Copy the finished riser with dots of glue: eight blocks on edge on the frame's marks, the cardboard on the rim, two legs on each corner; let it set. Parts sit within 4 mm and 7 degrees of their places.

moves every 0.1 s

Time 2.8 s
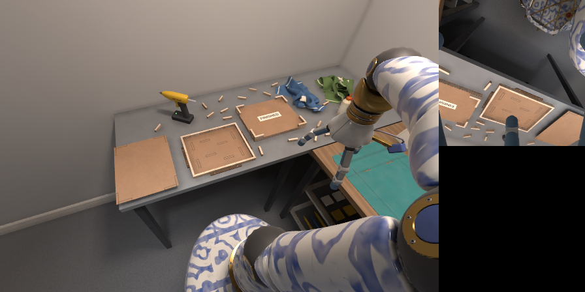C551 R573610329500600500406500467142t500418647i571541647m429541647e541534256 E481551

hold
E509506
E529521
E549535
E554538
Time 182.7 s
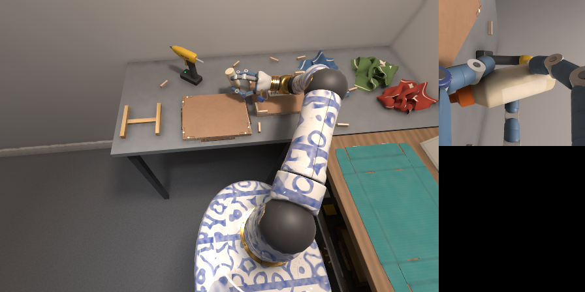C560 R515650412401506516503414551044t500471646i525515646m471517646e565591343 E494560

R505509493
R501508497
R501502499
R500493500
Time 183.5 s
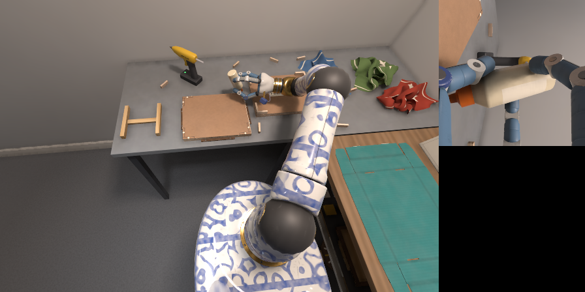C560 R516650410401506515503414551044t500471646i525515646m471517646e566590343 E494560

hold
R500497500
R501489501499500501500
R504480503497502501500
R512478507492506503500
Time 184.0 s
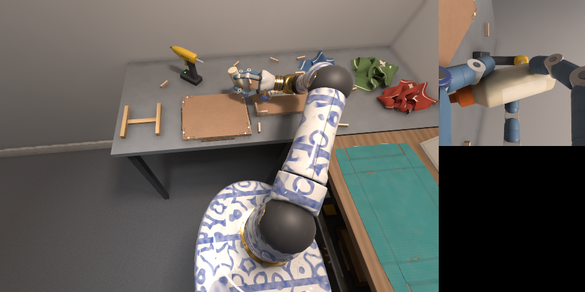C560 R517646411401506516504415553044t500471646i525515646m471517646e566587342 E494560

R520481511486510505500
R531485518479514508500
R538487523474518510500
R545491524471520513500
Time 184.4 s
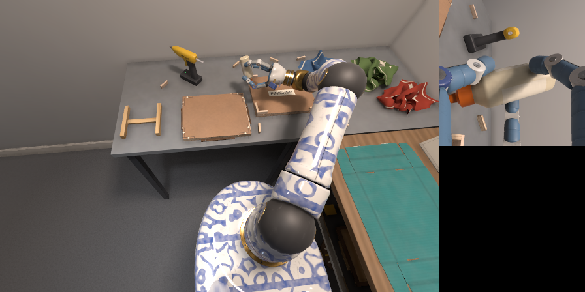C560 R529639419406503534523434572044t500471646i525515646m471517646e570584339 E494560

R547494523471521515500
R550497521471522517500
R552498519472522519500e512496491
R554499515473521521500e512497491
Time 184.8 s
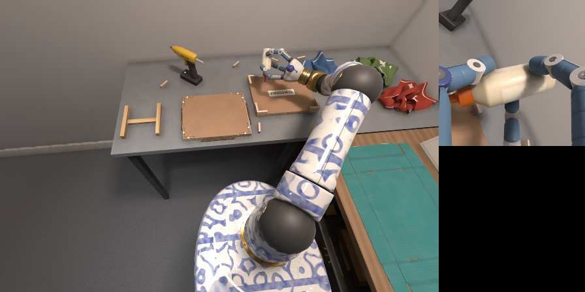C560 R550637428420503559557477579044t500471646i525515646m471517646e576582335 E494560

R555501514475521522500e512498490
R556502510477522523500
R556502508478522525500
R557502504479522526500
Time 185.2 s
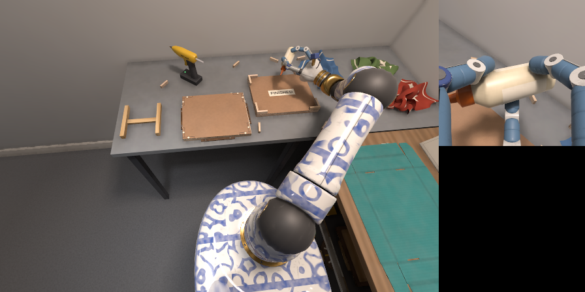C560 R573637434440504580578525558044t500471646i525515646m471517646e582581331 E494560

R558504501481522528500
R559504498483522529500
R558505496485521529500
R558506492486522530500
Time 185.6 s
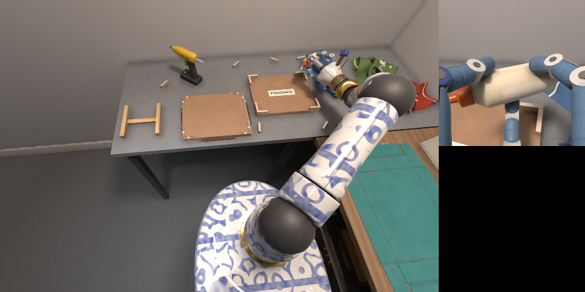C560 R598639434465507593571567522044t500471646i525515646m471517646e588581325 E494560

R557506489488522531500
R557506485490523531500
R556507483492523531500i496501499m508494497
R555508479494523531500
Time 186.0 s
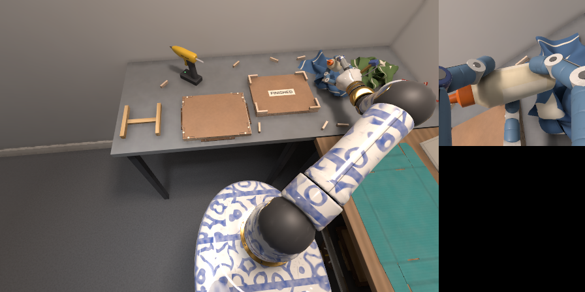C560 R623642429492512599536593492044t500471646i525515646m472517646e593579319 E494560

R553509477495523532500
R551511474496524531500e508495487
R549512473497524531500e506494488
R546513471496524530500e506494487
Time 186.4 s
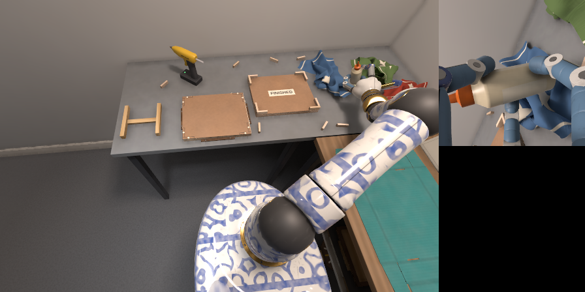C560 R645647418518520596487597482044t500471646i525515646m471517646e597578313 E494560

R543514470496524529500
R536514473496521525500
R530513478497517521500
R520515485497512514500
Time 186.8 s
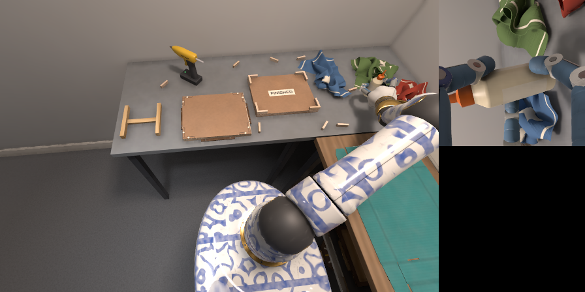C560 R662654407535535587447584487044t500471646i525515646m471517646e600577308 E494560

R511518491498507508500
R504519497
R502519499
R500515500
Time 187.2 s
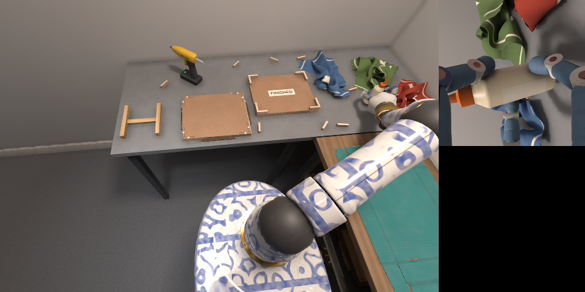C560 R665661405538540584441580489044t500471646i525515646m471517646e602581308 E494560

R499511500
R500505500
hold
hold
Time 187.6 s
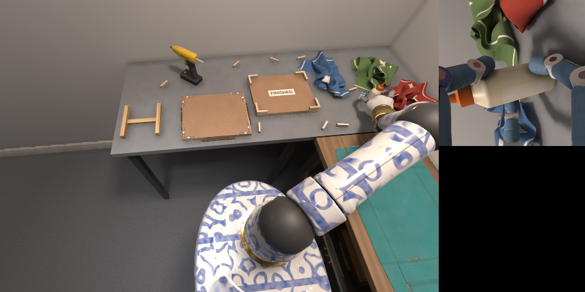C560 R665664405538539584441580489044t500471646i525515646m471516646e602583309 E494560

hold
R499499500t500501500i498501500m504497499
R499498500t500501500i500500501m501500500
Rt500499500i501501500m499500500
Ri500500499m500499500
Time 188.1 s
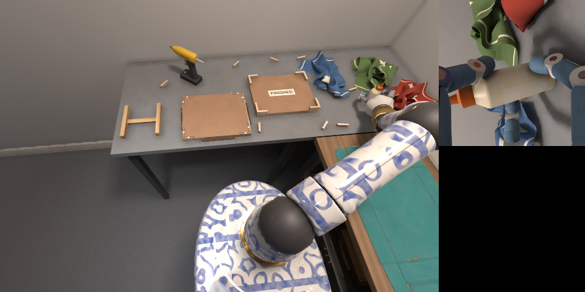C560 R665664405538540584441580489046t500471646i526515646m470518647e602583309 E494560

R501497499t500498500i501501500m500499500
R501496498t500498500i501501500m499500500
R497495490t500490500i507504500m493503499
R492494482t500486500i512507500m487507499
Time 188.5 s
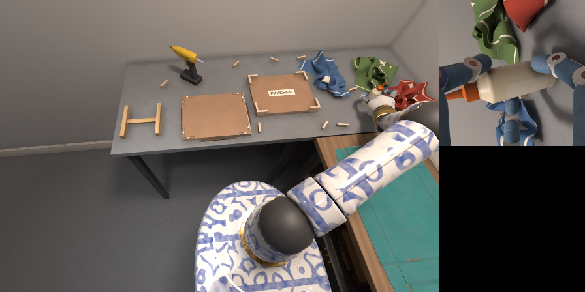C560 R664663402538539584441580489056t500464646i529517646m467519646e602581308 E494560

R488491476m490506500
R487488475m496503500
R488486476m501500500
R491485479m502499500
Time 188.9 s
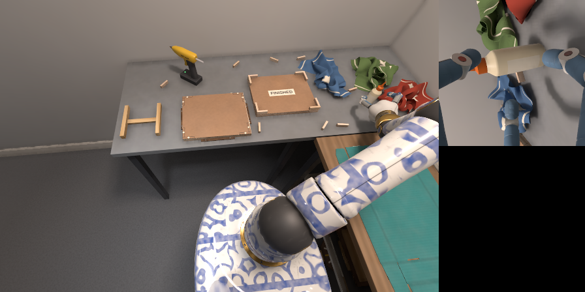C560 R659658392538539584441580489073t500456646i538522646m460523646e599571303 E494560

R494490488
R498496496
hold
hold
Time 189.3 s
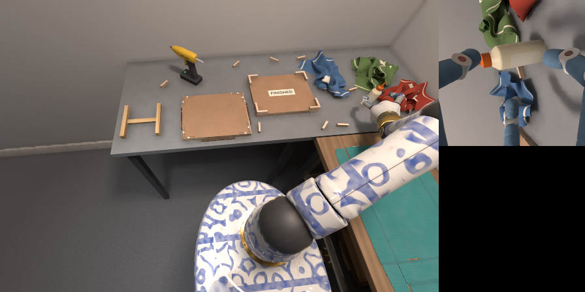C560 R658656390538539584441580489073t500456646i538522646m461522646e598568301 E494560

R495498504499495495500t500502500i498499500m502499500
R489495510497489489500t500508500i493496500m507496500
R481492517494480480500t500512500i490494500m510494500
R475489522493473473500t500512500i490494500m510494500
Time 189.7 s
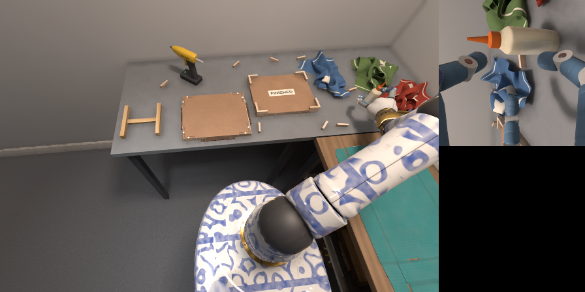C560 R652653395528538588462589474056t500465646i531518646m468518646e597568302 E494560

R470489523492469469500t500512500i490494500m510494500
R467491522493467467500t500511500i491494500m510494500
R466493518493466466500t500501500i499499500m502499500
R466497514493465467500t500504499i495497499m505497499
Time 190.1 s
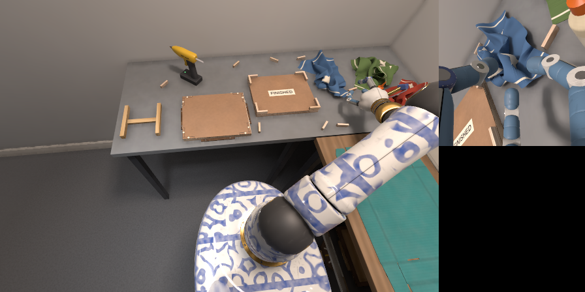C560 R638650403502540592524589461038t500474646i524514646m476514646e594568307 E494560

R467499510493465467500t500502500i499500500m502499500
R469502506494465468500t500504500i497498500m504498500
R471504502494464468500i497499501m503498501
R473507498494463468500t500500501i500500501m501500500
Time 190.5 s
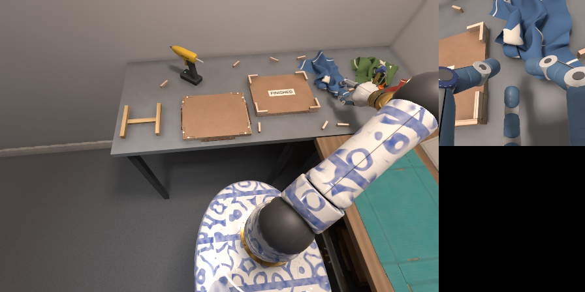C560 R624652405478552582576562481030t500477646i521512646m480512647e591568312 E494560

R476508494494463469500t500504499i495497498m505497498
R480508491495464471500t500501500i498499500m501499500
R486507489495468475500t500502499i496498499m503498499
R491506488495472479500t500499501i501500501m499501501
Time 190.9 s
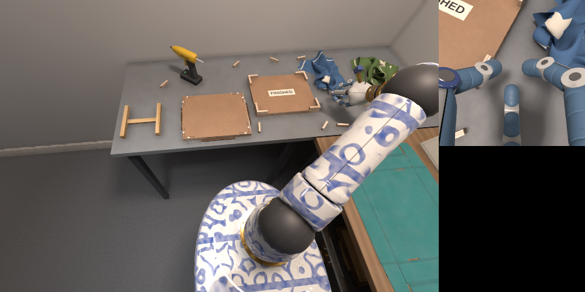C560 R617655400466569564594526522025t500479646i518510646m482510646e587567316 E494560

R495505486494470478500
R498505483493465475500
R502503480491462474500
R507501478490461474500
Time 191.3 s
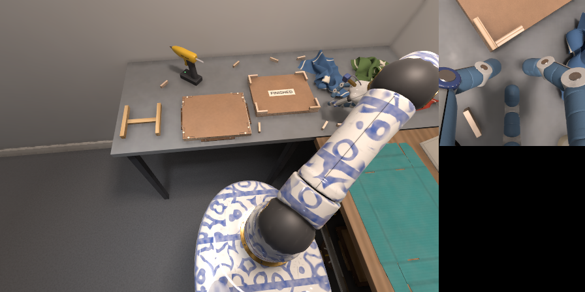C560 R617658392467586538576499565027t500478647i519511646m481511646e583567320 E494560

R513500477489460474500
R518500476488461475500
R522500477487463476500
R524500479486466479500
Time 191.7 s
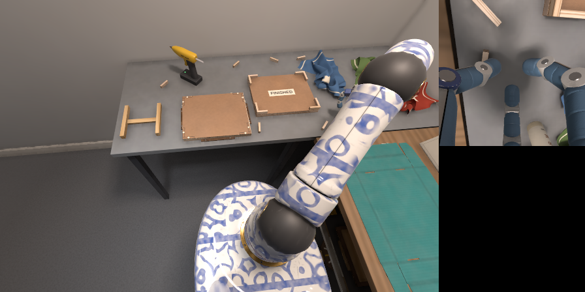C560 R626658381487599510528494596027t500478647i519511646m481511646e578567324 E494560

R519500485489474484500
R513500490493483489500
R506500495496492494500
hold
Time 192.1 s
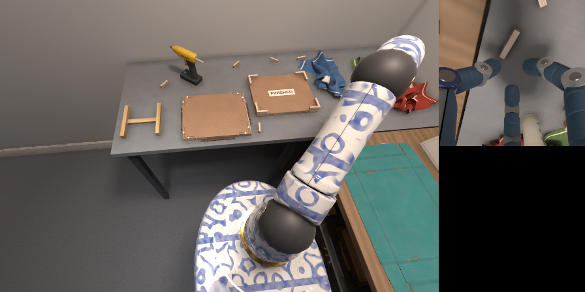C560 R631658377500600499506501600027t500478647i519511646m481511646e576567326 E494560

hold
R500500500500500500500
hold
R500501500
R497510498
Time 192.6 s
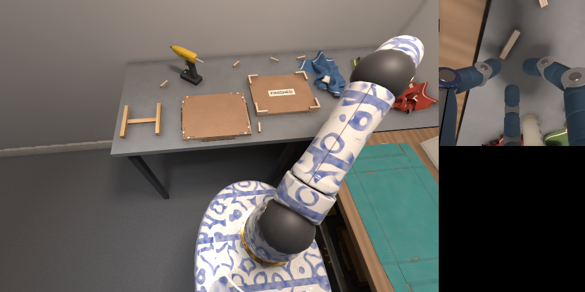C560 R631659377500600499506501600027t500478647i519511646m481511646e575567326 E494560

R494521497
R494526497
R495525498
R497521499
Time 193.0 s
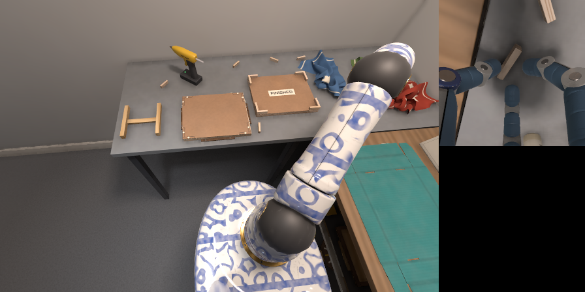C560 R628669376499600499506501600027t500478647i519511646m481511646e576569327 E494560

R498517499
R499510500
hold
R500500500
Rt500504500i498499500m502499500
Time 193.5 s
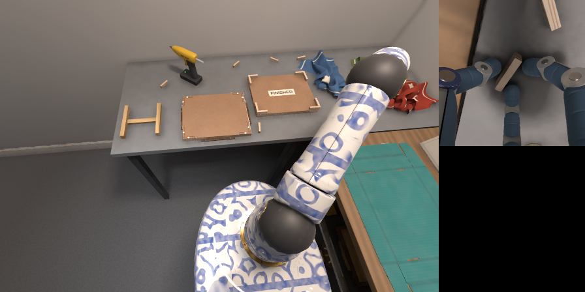C560 R628673376500600499506501600027t500478647i519511646m481511646e576571328 E494560

Rt500506500i496498500m504498500
Rt500506500i496498500
Rt500506500i496498500m504497500
Rt500506500i496498500m504497500
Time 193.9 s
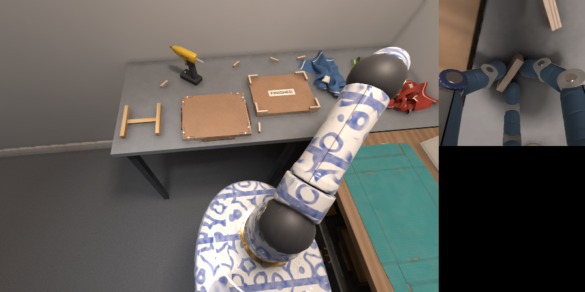C560 R628672376500600499506501600017t500485647i515509647m485509647e576571328 E494560

Rt500506499i496498500m504497500
Rt500501499i499500500m505497500
Rt500503499i498498499m502498499
Rt500507497i494495497m505496497
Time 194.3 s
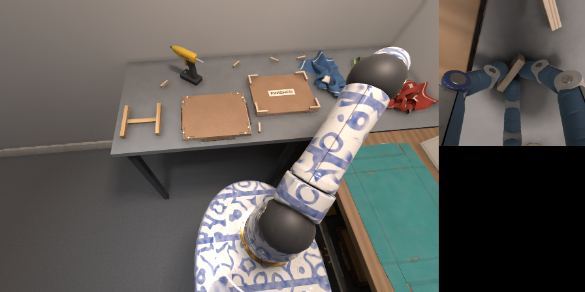C560 R628672376500600499506501600013t500486647i513509647m488508647e576571328 E494560

Rt500509496i493494496m505496496
Rm505495496
Ri496496497m505495497
Ri498496498m503495498
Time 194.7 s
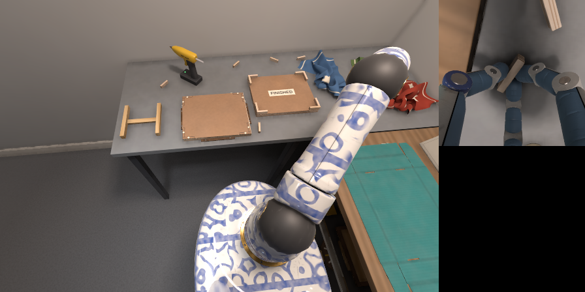C560 R628672376500600499506501600007t500488647i508508645m492508645e576571328 E494560

Ri498496498
hold
R500498500
R500487500
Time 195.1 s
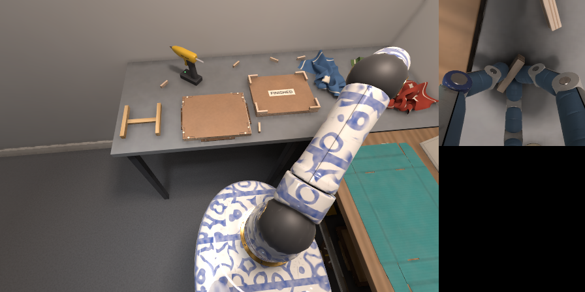C560 R628672376499600499506501600006t500488647i508508644m492508645e576571328 E494560

R498476500
R490472499500499500500
R478476498
R460484497499498500500
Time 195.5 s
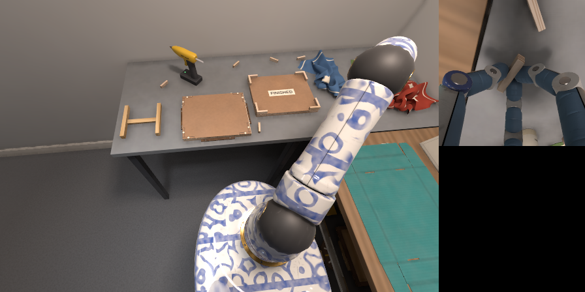C560 R624662376500600499505501600006t500488647i508508644m492508645e572564326 E494560

R444491495498498500500
R434494494498497500500
R429495494498497500500
R428495494498497501500
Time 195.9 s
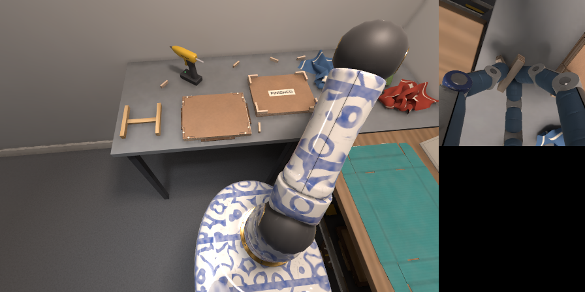C560 R598659373501600497501503600006t500488647i508508644m492508645e557551322 E494560

R428496494497497501500
R428496494497497501500
R428495495498497501500
R428495494498497501500
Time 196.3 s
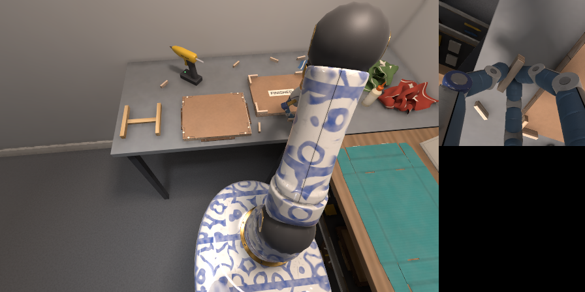C560 R568657370501600494496506600006t500488647i508508644m492508645e542544316 E494560

R428495494498497501500e468490490
R429496495498497500500e469493491
R431497495498497500500
R443500495498497501500
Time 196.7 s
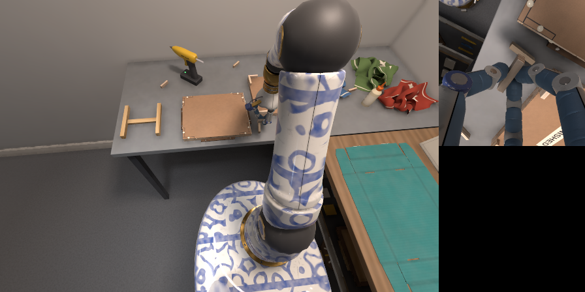C560 R539656368502600492492508599006t500488647i508508644m492508645e530540312 E494560

R458505496
R475513498499499501500
R488518499
R496513500
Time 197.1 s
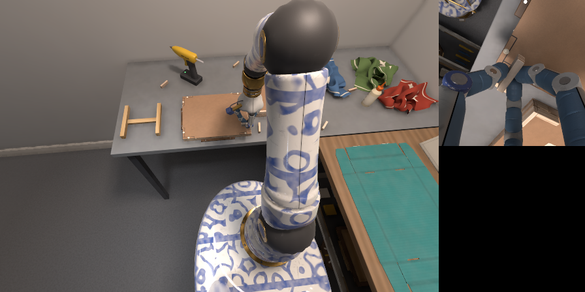C560 R526661366501600491490509599006t500488647i508508644m492508645e525542314 E494560

hold
hold
R501500500
R501501499
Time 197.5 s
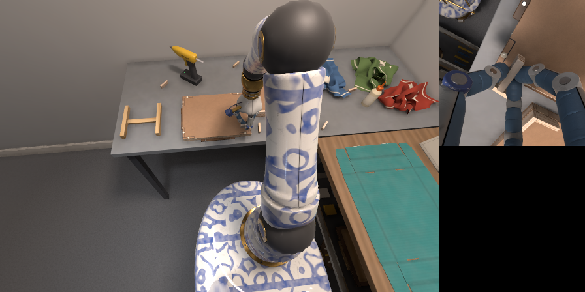C560 R526662367501600491490509599006t500488647i508508644m492508645e525543314 E494560

R501508494499500500500
R501514490498499501500
R500516492498499501500
R500513495
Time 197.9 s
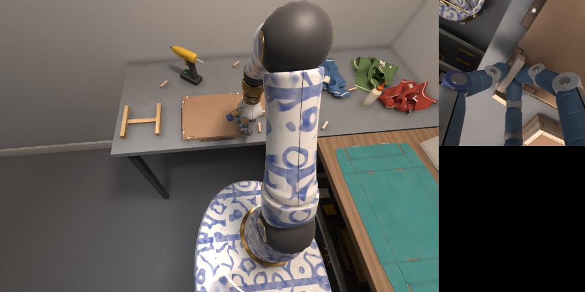C560 R526667364500599489489511599006t500488647i508508644m492508645e525544316 E494560

R500508498
Rt500506498i499497500m502497499
Rt500502499i500499500m500499500
Rt500499500i501500500m499500500
Rt500499500i501501500m498501500
Rt500498500i502501500m498501500
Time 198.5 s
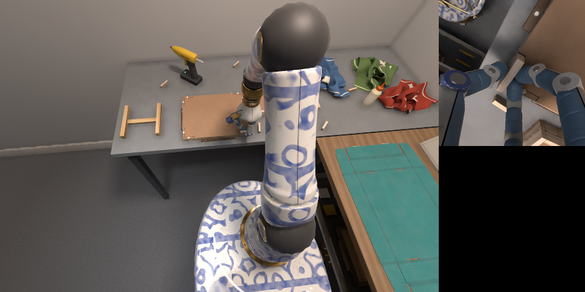C560 R526669363500599488489511599008t500486648i508508644m492508645e525545317 E494560

Rt500498499i503501500m497501500
Rt500493499i507503500m493503501
Rt500493500i510503502m488504502
Rt500494500i509503502m487504503
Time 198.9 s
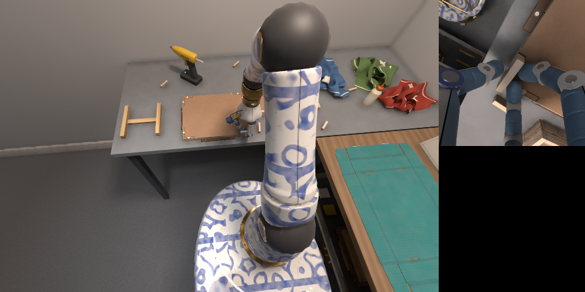C560 R526669363500599489489511599019t500480647i513510644m488510644e525545317 E494560

Rt500498500i508502502m487504503
Ri507502502m489503503
Ri506502502m490503503
Ri506502502m491503503
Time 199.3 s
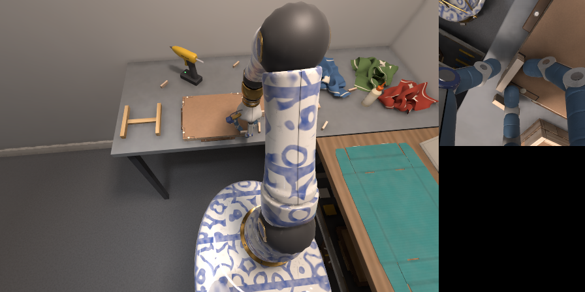C560 R526668363500599489489511599029t500478647i520511646m480511646e525544317 E494560

hold
Rm492503503
R500500500i504502502
R500492500m494503503
R501482500499501500500
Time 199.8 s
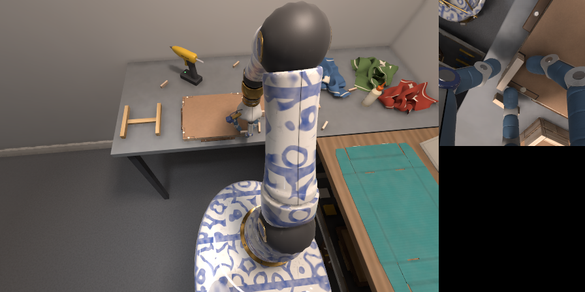C560 R526667363500599489489511599036t500478647i524513648m474513648e525544316 E494560

R502475500500505500500i498499500m503500500
R504476501500511500500i495498499m507498498
R508485502501521500500m507497498
R511493503502531500500
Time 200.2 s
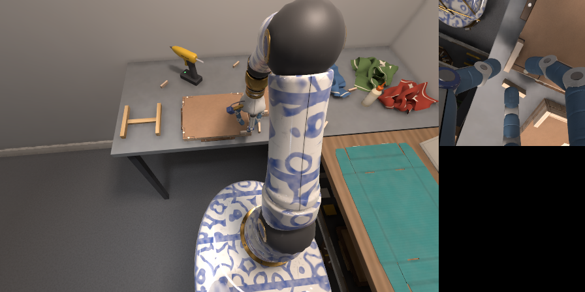C560 R528658364498599489505511599031t500478647i521512647m479512647e526540311 E494560

R513498503502539501500
R515500504503543501500
R516501504503545501500m501500500
R516501503503545500500
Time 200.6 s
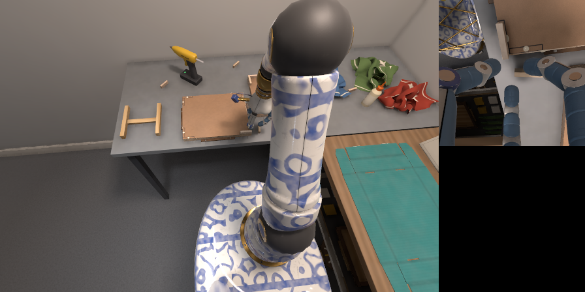C560 R533658365493600496561508579029t500478647i520511647m480511647e527540310 E494560

R516501504503544500500
R515501504503544501500
R515501503503543501500
R514500503502540500500
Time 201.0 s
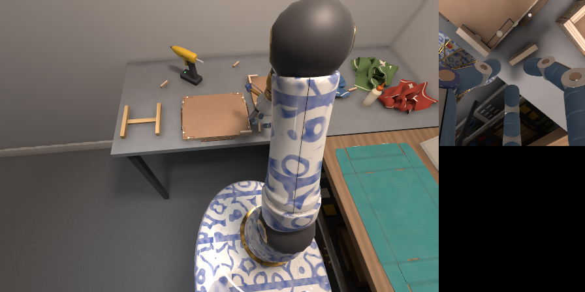C560 R540658367492600505596506527029t500478647i520511647m481511647e527539309 E494560

R510500502502531500500
R506500502501520500500
R504500501501510500500
hold
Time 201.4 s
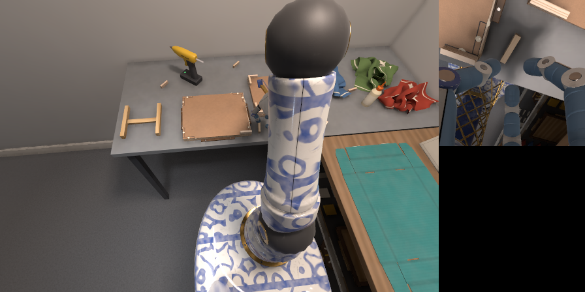C560 R543658368494599509600506495029t500478647i520511647m481511647e526539309 E494560

hold
hold
R498511502
R497521505
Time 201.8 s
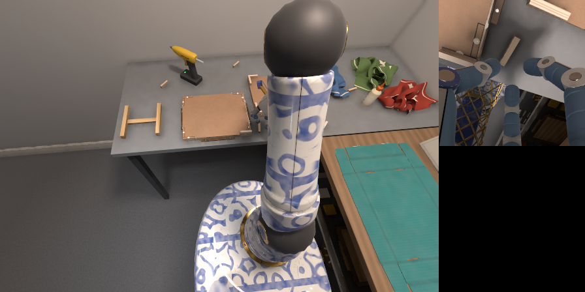C560 R542661369494599509600506495029t500478647i520511647m481511647e525540310 E494560

R497525506
R498523505
R499520503
R499517501
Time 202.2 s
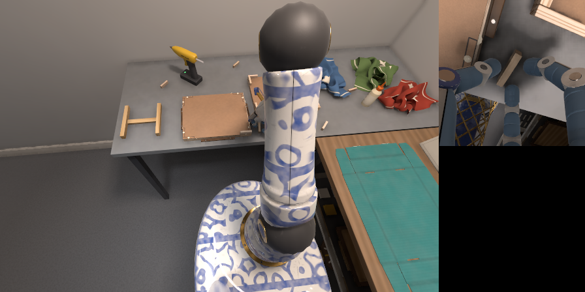C560 R542671370494599509600506495029t500478647i520511647m481511647e525545317 E494560

R500510500
hold
hold
Rt500503500i497498500m502499500
Rt500506500i495497500m504498500
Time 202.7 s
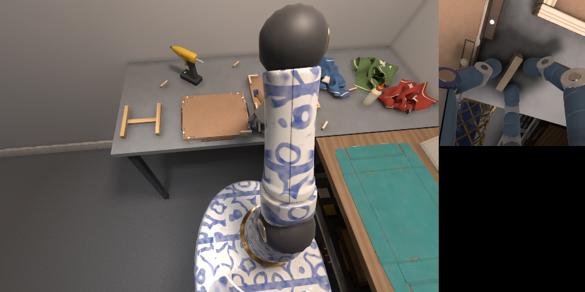C560 R542672370494599509600506495026t500479647i518511647m482510646e526546319 E494560

Ri495497500
Rt500506500i495497500m504498501
Rt500506499i495497499m504498500
Rt500506499i495497499m504497500
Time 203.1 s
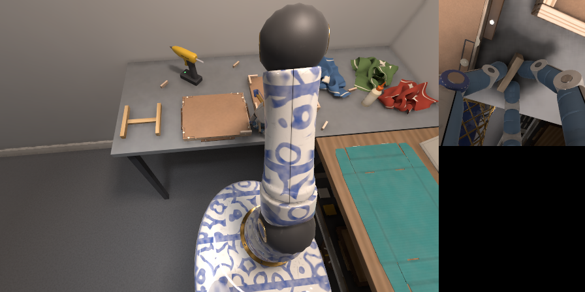C560 R542672370494599509600506495014t500486647i513508647m486508647e526546319 E494560

Rt500501500i499499500m505497500
hold
Rm505496499
Rt500502499i498498499m502498499
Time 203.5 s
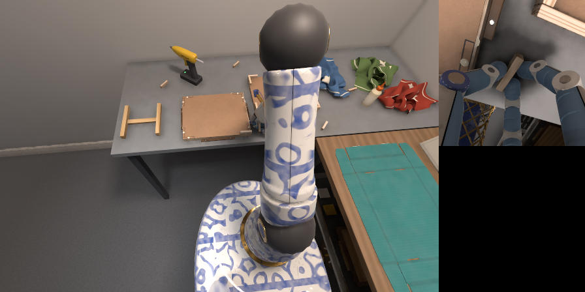C560 R542672370494599509600506495011t500485647i512508647m490507647e526546319 E494560

Rt500506497i494496497m505496497
Rt500508496i492495495m506496496
Ri493495496
Ri497496498m503495497
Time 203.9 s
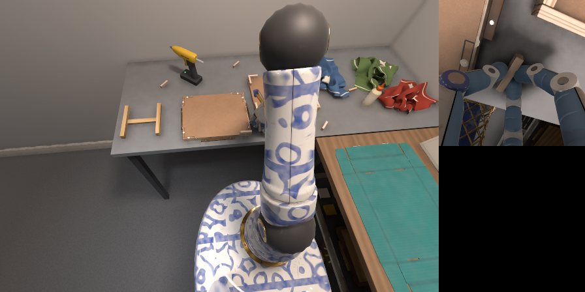C560 R542672370494599509600506495006t500486647i507506645m493507645e526546319 E494560

Rt500507497i497496498m504495497
hold
hold
R500487500
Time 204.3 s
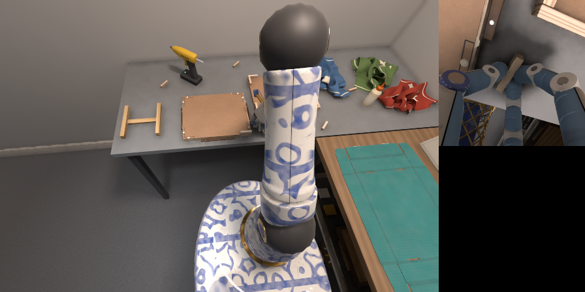C560 R542672370494599509600506495006t500486647i507506645m494506645e526546319 E494560

R498475499500499500500
R491467496500496501500
R484467494500493501500
R479476492499490501500
